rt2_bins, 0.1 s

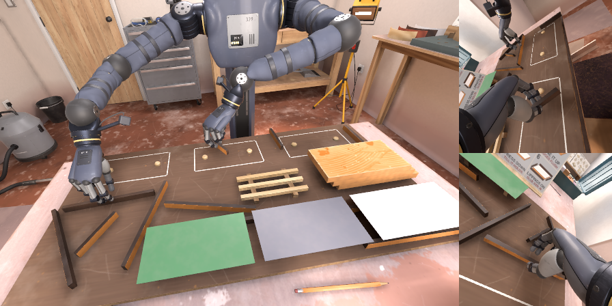R 664 -433 55, 0 0 -100, 100 10 0, 23, tips 15 28 125, 24 66 126, 6 65 126, -10 40 66, -22 39 60. L 473 -131 61, 0 1 -100, -53 85 1, 5, tips 15 -37 124, 24 -58 125, 7 -56 125, -10 -42 56, -22 -42 51. Base. Camera 1061 -86 482, -78 -1 -63, 4 100 -6

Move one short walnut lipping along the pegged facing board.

0 128 128 128 128 128 128 195 128 128 128 128 128 128 128 128 128 128 128 128 128 128 128 126 115 127 128 127 115 255 128 128 128 128 128 128 128 128 128 128 128 128 128 128 128 128 128 128
